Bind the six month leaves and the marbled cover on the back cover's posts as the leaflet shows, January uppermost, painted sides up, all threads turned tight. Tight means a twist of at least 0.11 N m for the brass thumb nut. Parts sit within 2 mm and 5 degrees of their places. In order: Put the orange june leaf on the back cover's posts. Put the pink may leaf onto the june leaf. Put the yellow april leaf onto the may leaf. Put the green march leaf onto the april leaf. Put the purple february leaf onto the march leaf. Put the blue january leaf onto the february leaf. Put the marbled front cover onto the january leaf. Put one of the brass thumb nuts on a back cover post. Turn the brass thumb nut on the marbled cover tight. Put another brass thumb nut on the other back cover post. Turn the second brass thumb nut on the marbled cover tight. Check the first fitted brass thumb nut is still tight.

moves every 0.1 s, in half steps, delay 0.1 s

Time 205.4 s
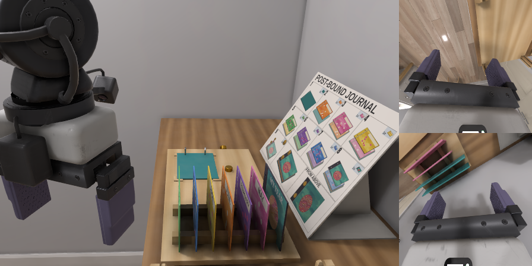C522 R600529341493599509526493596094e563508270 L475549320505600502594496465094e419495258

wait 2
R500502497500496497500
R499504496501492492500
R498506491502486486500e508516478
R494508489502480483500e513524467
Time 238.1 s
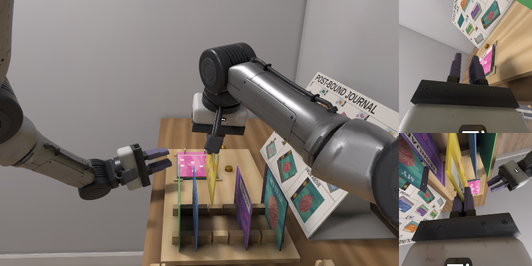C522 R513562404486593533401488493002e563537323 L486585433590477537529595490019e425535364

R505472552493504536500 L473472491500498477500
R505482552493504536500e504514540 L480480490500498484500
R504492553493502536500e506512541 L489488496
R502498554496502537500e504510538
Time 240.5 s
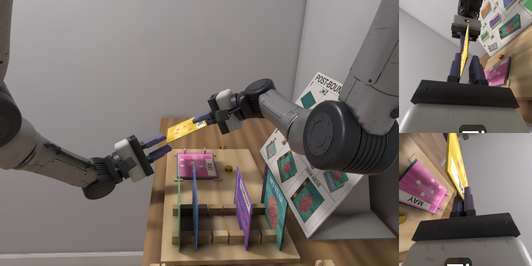C522 R503571452413544523457410509002e559542362 L488576434585464538543590491019e426535364

L507498502
hold
hold
hold
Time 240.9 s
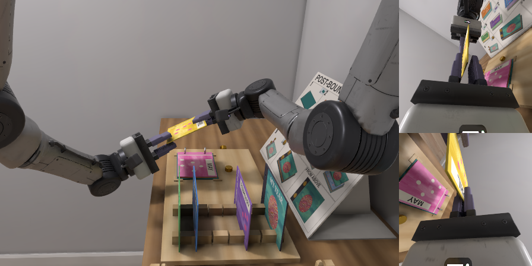C522 R503571452413544523457410509002e559542362 L489576435585464538543590491007e426535364

hold
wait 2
R500500500500500500516
hold
hold
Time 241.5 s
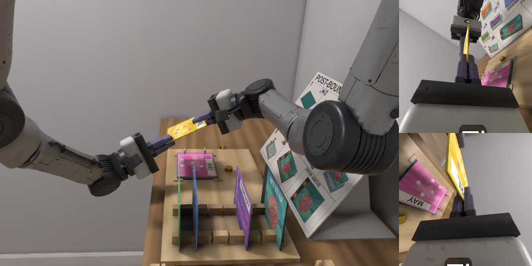C522 R503571452413544523457410509002e559542362 L489576435585464538543590491001e426535364

hold
hold
hold
R509496498
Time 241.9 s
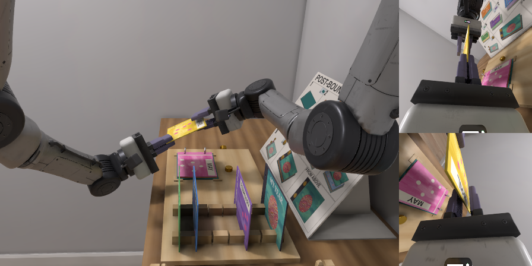C522 R503571452413544523457410509018e559542362 L489576435585464538543590490001e426535364

R528486496
R540484496502500493500 L505508503501502504500
R538488500508498478500 L513524507498502514500
R529494508511496469500 L516536510497504525500
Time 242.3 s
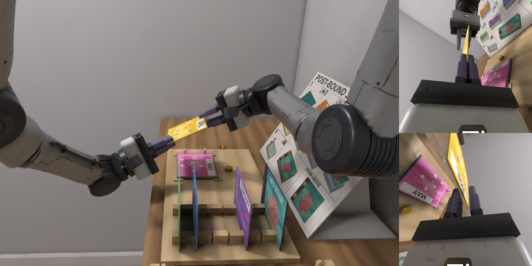C522 R510568452416550523450413507018e564543361 L490578436587467537539592490002e427535365

R520498512511496466500 L519542511496504534500
R515502516512498463500 L517542512496506537500
R511506517512498463500 L517542512496506537500
R507508522511496466500 L516542510496504534500e498496514
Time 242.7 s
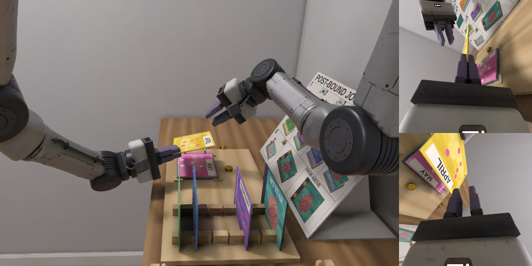C522 R513569455432568527429429499018e566543364 L494587438593491535515598486001e426534369

R504510528511496469500 L516540510496504531500
R501510524509498475500 L513530507497504522500
L507514505
R500500503500500497500
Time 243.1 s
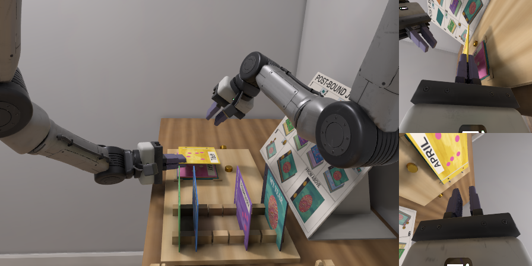C522 R514570460444577530418443493018e566542369 L497593440594507532498599484001e426533372

hold
R500500500
R496498488500500497500 L497498510500498500500
R490496467501500494500 L496498524498498501500
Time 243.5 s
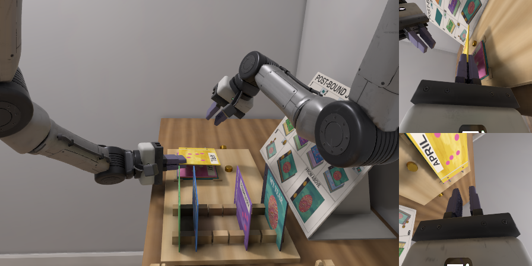C522 R514570459444578530418444494018e566542368 L497593440594507533498599484001e426533372

R482496441501500489500 L496498534498498501500
R477496419502500480500e480502429 L497500535
R473496404503500475500 L499506524
R472498400503500472500 L497508510
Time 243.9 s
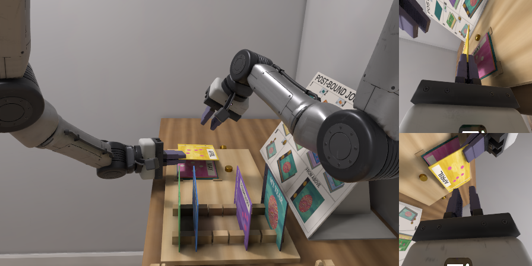C522 R508569440457585532410457493018e563543354 L496593447594508533498599483001e430533378

R474500401504502469500 L500508500
R474502401504502469500 L500510500497500500500
R472506400504500469500e496490437 L498512501494500499500
R474510399504500469500e512494450 L501514502493500501500
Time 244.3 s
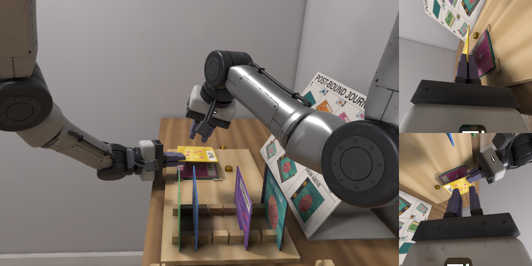C522 R503570421475591534403476492018e560541338 L496595447594508533498598482001e432533379

R475514403504500469500e503490449 L501512502496500501532
R474516401503500472500e491484443 L500506500503500500500
R475514413501500479500e494486454 L498502501508500501500
R481514431502500486500e510496480 L500500500512500503500
